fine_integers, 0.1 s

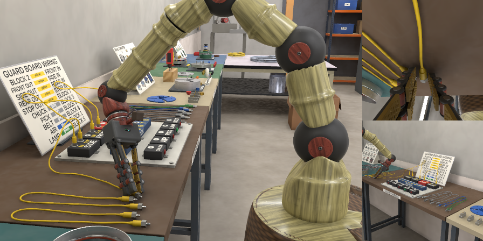R 478 -124 886, -13 64 -76, -82 -50 -28, 23. Base. Camera 573 812 1322, -22 -94 -27, -97 22 1
47828,-12449,88579,-22597,11184,5759,2341,0,0,0

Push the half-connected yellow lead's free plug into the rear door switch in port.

48115,-12852,88528,-22601,11186,5757,2373,-1,-11,-4
